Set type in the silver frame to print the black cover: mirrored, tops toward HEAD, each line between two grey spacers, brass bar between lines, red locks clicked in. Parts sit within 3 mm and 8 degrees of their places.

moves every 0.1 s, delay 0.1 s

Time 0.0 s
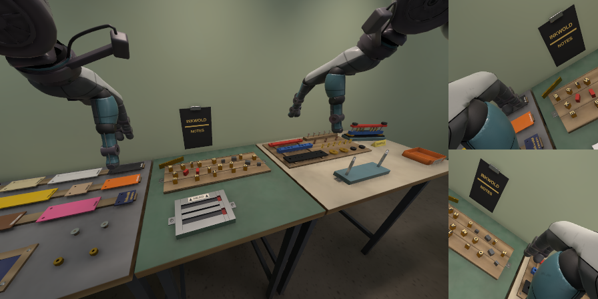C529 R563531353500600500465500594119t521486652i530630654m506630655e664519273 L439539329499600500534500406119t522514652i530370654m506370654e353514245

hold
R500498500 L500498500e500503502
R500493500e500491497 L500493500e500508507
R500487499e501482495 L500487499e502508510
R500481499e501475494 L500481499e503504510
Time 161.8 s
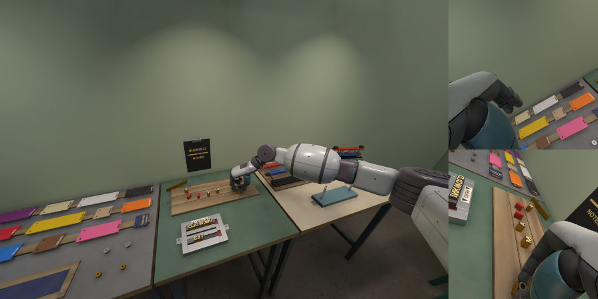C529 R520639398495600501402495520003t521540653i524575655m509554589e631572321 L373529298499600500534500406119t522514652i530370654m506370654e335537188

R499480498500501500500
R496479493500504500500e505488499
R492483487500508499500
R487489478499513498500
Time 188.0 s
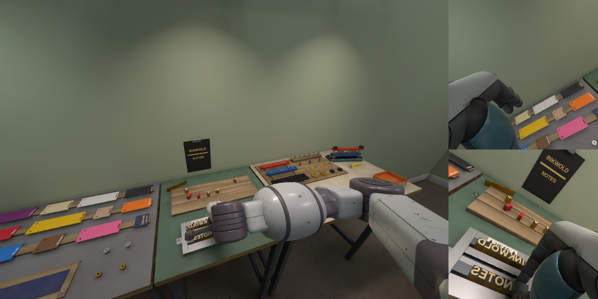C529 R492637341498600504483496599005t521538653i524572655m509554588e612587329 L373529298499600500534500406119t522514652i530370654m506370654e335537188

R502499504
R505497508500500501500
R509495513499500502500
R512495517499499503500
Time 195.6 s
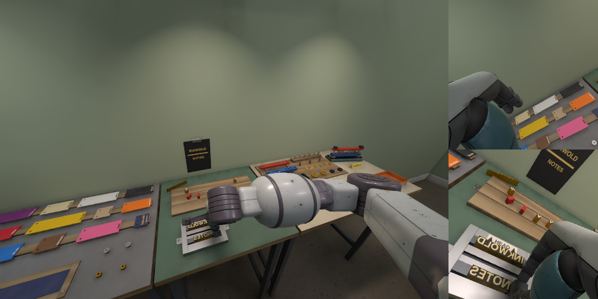C529 R492635341503599490485510598004t521540654i524574655m509554588e609584332 L373529298499600500534500406119t522514652i530370654m506370654e335537188

R500505501
R500504501
R500503502
R499502501501500501500
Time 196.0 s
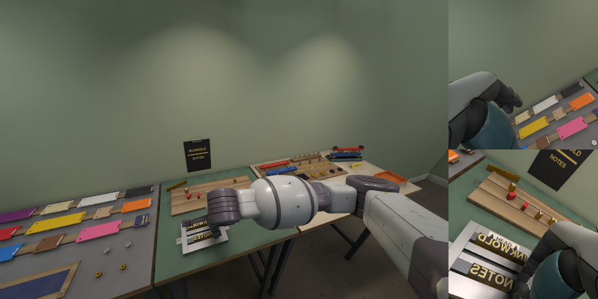C529 R492638341504599490486510598004t521540654i524574655m509554588e609586331 L373529298499600500534500406119t522514652i530370654m506370654e335537188

R500501500503500502500e502499499
R501501498506500502500e503500499
R501502497509500503500
R501502496509500503500
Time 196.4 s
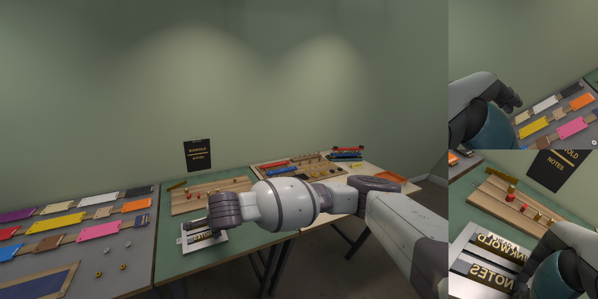C529 R492638341502600495485506599004t521539654i524573655m509554588e610585331 L373529298499600500534500406119t522514652i530370654m506370654e335537188

R500501497506500502500
hold
R499502499
hold
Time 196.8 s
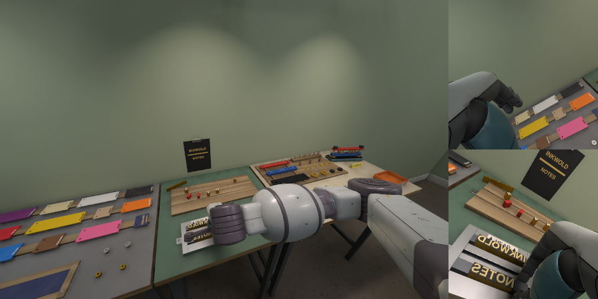C529 R492639341499600504485496599004t521540654i524573655m509554588e611587330 L373529298499600500534500406119t522514652i530370654m506370654e335537189

hold
hold
Rt501501500i500498500
Rt499500500i500499500
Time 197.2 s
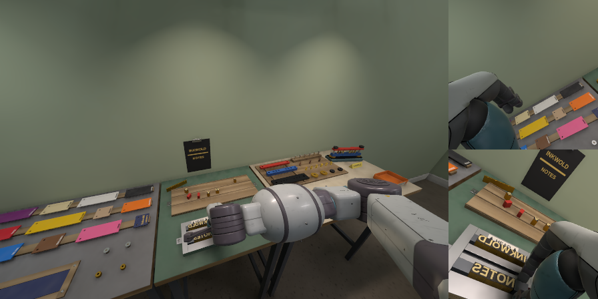C529 R492639340499600503485496599003t520540653i524574655m509554588e611587330 L373529298499600500534500406119t522514652i530370654m506370654e335537189

Rt500499500i500500499
Ri500500499
Rt500498500i500501500
Rt500497500i500501500
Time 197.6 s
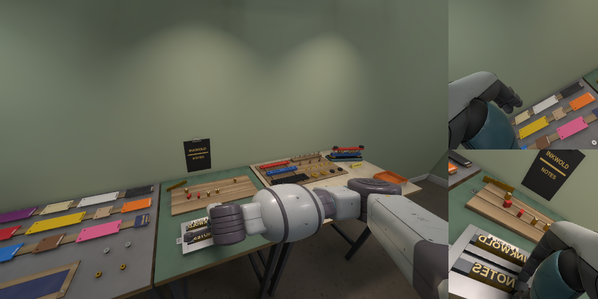C529 R492639340499600503485497599004t520540653i524575655m509554588e611587330 L373529298499600500534500406119t522514652i530370654m506370654e335537188

Rt500493500i499505500
Rt501493500m500500502
Rt501493501m500500503
Rt502494501i500501500
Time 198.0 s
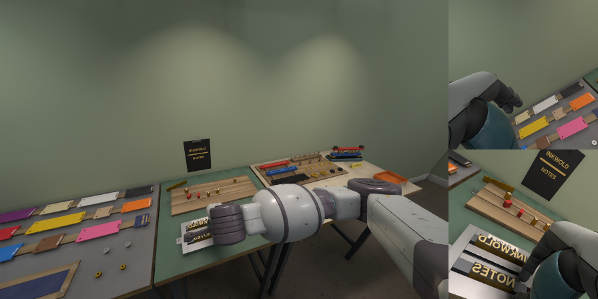C529 R492639340499600503485496599009t520537653i523579655m509554588e611587330 L373529298499600500534500406119t522514652i530370654m506370654e335537188

R500499500m500500503
R500495500
R499488500t500499500
R499481501t500503500
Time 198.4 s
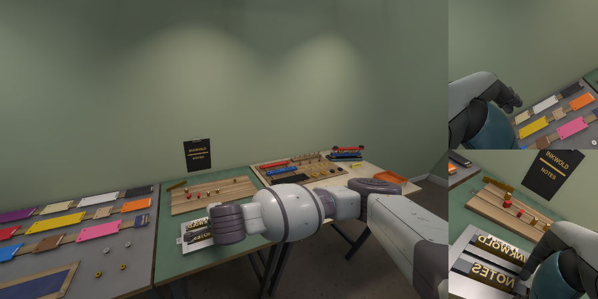C529 R492638340499600503485496599015t522532654i523580655m509554592e611587330 L373529298499600500534500406119t522514652i530370654m506370654e335537188

R496480505500499500500t499504500e496489506
R492484511500498500500e494489507
R486490518500497500500t500502500e490493507
R480497525500496500500t500501500e486496508
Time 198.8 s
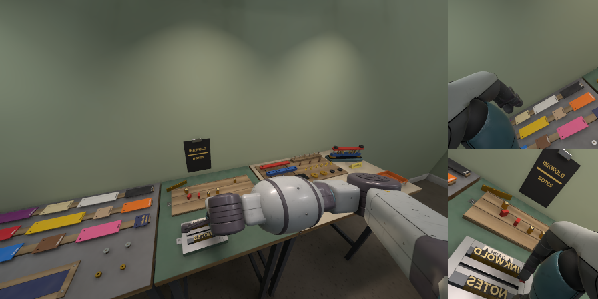C529 R490630343499600504484496599012t521535654i523580655m509554593e609583332 L373529298499600500534500406119t522514652i530370654m506370654e335537189

R474499533500495500500e483498509
R469500538500494500500e479497511
R467500541500494501500e477497511
R466500542500494501500e476497511
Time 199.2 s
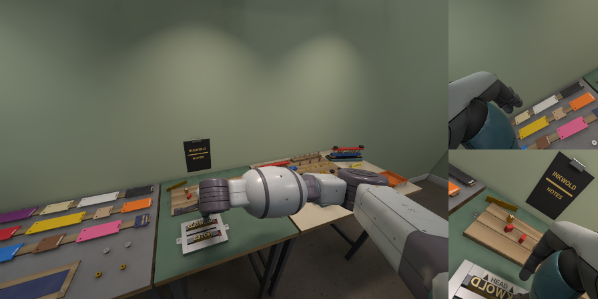C529 R482630353499600503478497598011t521536654i523580655m509554593e602582336 L373529298499600500534500406119t522514652i530370654m506370654e335537188

R467500542500494501500e476498510
R466499543501493501500e474497510
R466500543501493501500e473498509
R466500542501493501500e472498509
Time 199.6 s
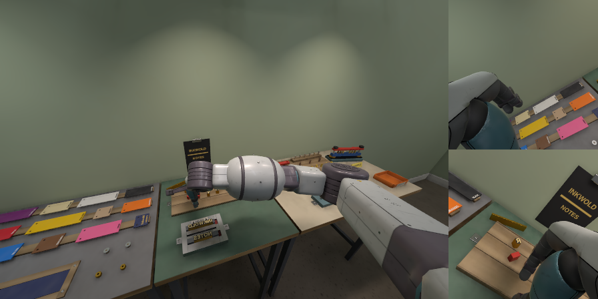C529 R468629371499600502470498595011t521536654i523580655m509554593e591581341 L373529298499600500534500406119t522514652i530370654m506370654e335537188

R467500542501494501500e471497509
R467501542501494501500e469497508
R466501543501494501500e468497507
R467502542501493501500e466497506
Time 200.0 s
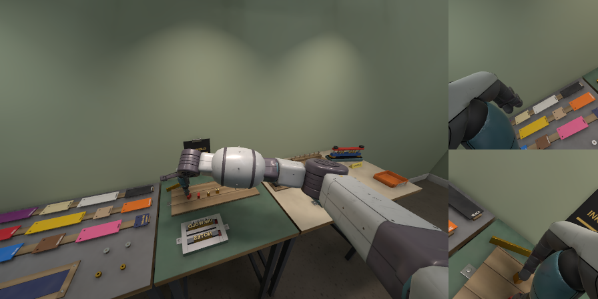C529 R454630389499600502461498592011t521536654i523580655m509554593e578579345 L373529298499600500534500406119t522514652i530370654m506370654e335537188

R470505538501494501500e468499504
R474506533501495501500e471500503
R480509525501496501500e477502502
R486510518501497501500
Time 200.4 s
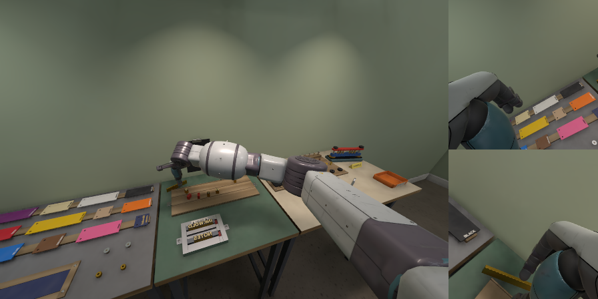C529 R440631407498600502452498588011t521536654i523580655m509554593e564578348 L373529298499600500534500406119t522514652i530370654m506370654e335537188

R492508511
R496506504
hold
R500501500
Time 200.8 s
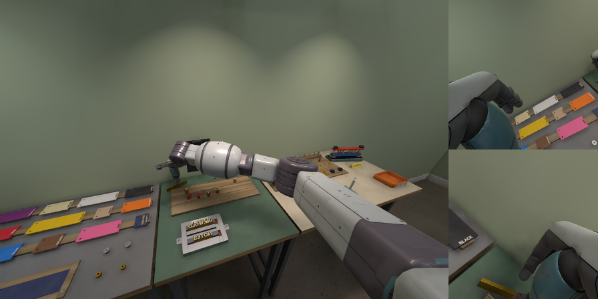C529 R436634412498600502450497586011t521536654i523580655m509554593e559579348 L373529298499600500534500406119t522514652i530370654m506370654e335537188

hold
hold
R501503501t500504500i500495500
R501506501t500503499i500496499m500500499
R501510501t500504499i500496499m500500498
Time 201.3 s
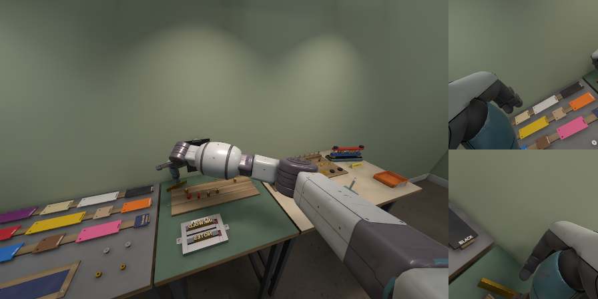C529 R436635412497600503450496586011t521536654i523580655m509554593e559579348 L373529298499600500534500406119t522514652i530370654m506370654e335537188

R500512500t500502500i500499500m499500500
R500513500t500502500i500498500m499500500
R500511500t500501500m500500499
R500508500500500501500i500500501m500500501
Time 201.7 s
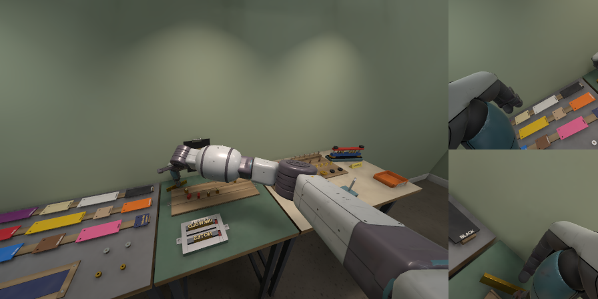C529 R436640413497600503450496586004t522540653i524576655m508554592e559582347 L373529298499600500534500406119t522514652i530370654m506370654e335537188

R500505499i500501500
hold
R500501500
hold
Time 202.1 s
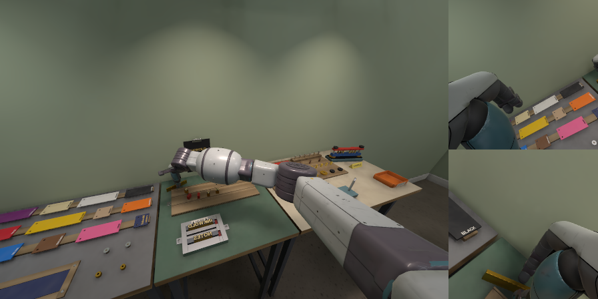C529 R436642413497600503450496586002t522542653i524575655m508554593e559583346 L373529298499600500534500406119t522514652i530370654m506370654e335537188

hold
Ri500499500
Rt499503501i500496501
hold
Rt500504500i501495500
Rt500505500i501493500
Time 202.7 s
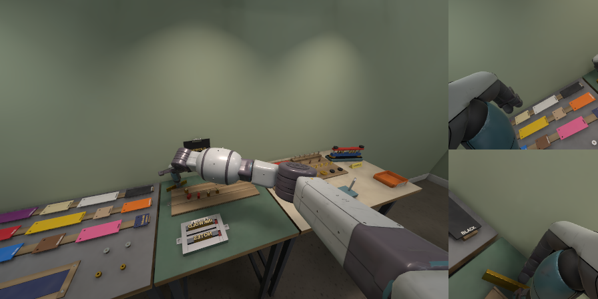C529 R436642413497600503450496586000t521543653i524573656m508554593e559583346 L373529298499600500534500406119t522514652i530370654m506370654e335537188

Rt500505500i501493500
R500499500t500501500i500496499
R500493500t501504498i501495497m500500499
R500485500t501508497i501492497m500500496
